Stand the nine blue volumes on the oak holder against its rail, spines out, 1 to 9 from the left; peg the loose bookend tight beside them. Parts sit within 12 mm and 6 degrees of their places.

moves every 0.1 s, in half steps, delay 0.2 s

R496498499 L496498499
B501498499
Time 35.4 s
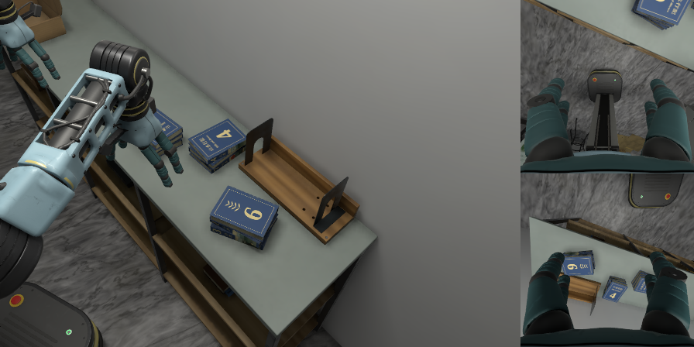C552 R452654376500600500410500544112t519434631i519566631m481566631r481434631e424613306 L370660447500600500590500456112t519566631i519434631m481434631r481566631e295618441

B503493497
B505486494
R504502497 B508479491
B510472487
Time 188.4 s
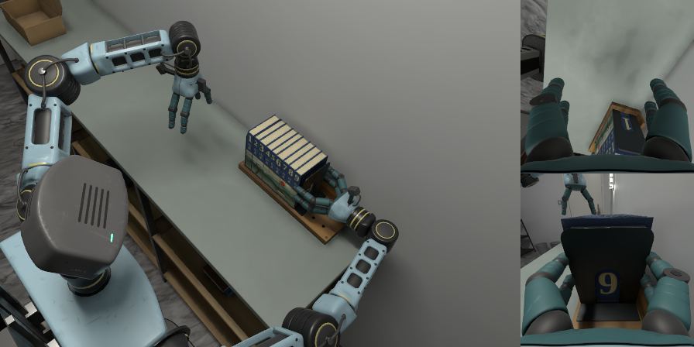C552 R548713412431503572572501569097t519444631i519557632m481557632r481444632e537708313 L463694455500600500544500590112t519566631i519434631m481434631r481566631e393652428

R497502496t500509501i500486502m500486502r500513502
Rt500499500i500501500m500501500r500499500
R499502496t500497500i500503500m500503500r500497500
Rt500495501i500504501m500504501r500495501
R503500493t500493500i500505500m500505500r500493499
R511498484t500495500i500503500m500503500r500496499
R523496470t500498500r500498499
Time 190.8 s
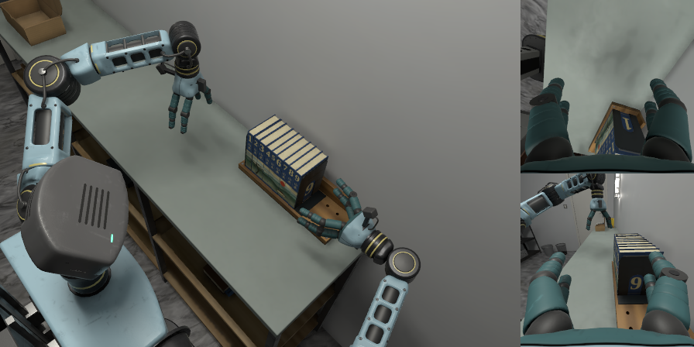C552 R547694384431503572572501569112t519435631i519565631m481565631r481436632e544711282 L463694455500600500544500590112t519566631i519434631m481434631r481566631e393652428

R500500500
hold
hold
hold
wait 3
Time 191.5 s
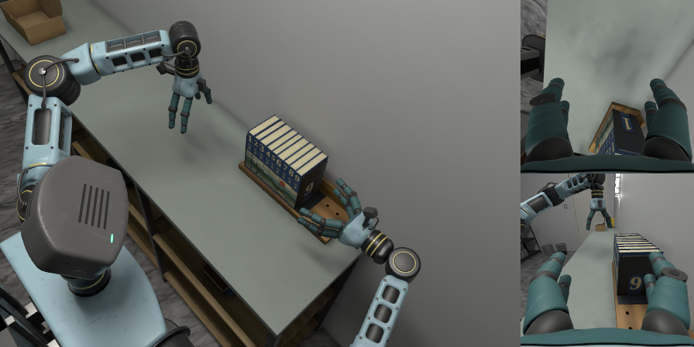C552 R547694384431503572572501569112t519435631i519565631m481565631r481436632e544711282 L463694455500600500544500590112t519566631i519434631m481434631r481566631e393652428

hold
hold
hold
hold
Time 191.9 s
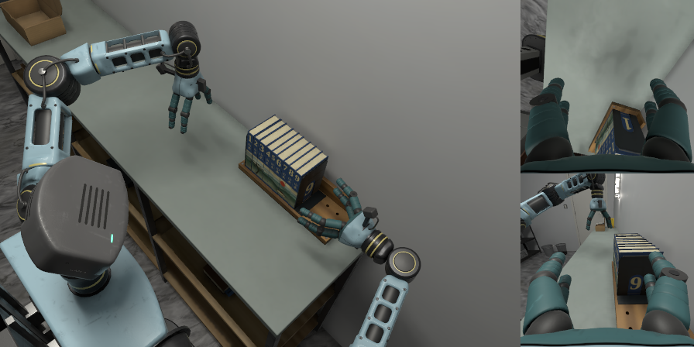C552 R547694384431503572572501569112t519435631i519565631m481565631r481436632e544711282 L463694455500600500544500590112t519566631i519434631m481434631r481566631e393652428

hold
hold
hold
hold
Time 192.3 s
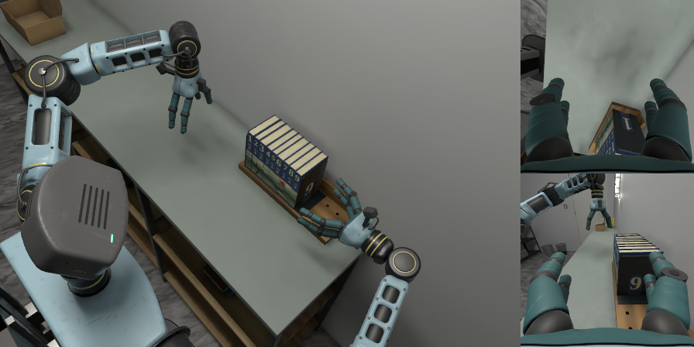C552 R547694384431503572572501569112t519435631i519565631m481565631r481436632e544711282 L463694455500600500544500590112t519566631i519434631m481434631r481566631e393652428

done
